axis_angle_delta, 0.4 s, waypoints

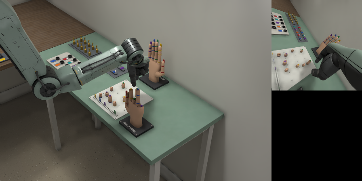R 602 120 140, 0 1 -100, 64 77 0, 13, tips 19 33 148, 21 80 150, 8 52 88, -13 48 79. Base. Camera 74 -1067 1066, 32 73 -60, 91 -41 0

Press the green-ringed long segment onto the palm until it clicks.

position: 3.3 5.1 -7.2; rotation: -0.11 -0.27 -0.96 2.1; gripper: 1.4; thumb: 0.0 0.0 0.0; index: 0.0 0.0 0.0; middle: 0.0 0.0 0.0; ring: 0.0 0.0 -0.1
base: 0.0 0.0 0.0
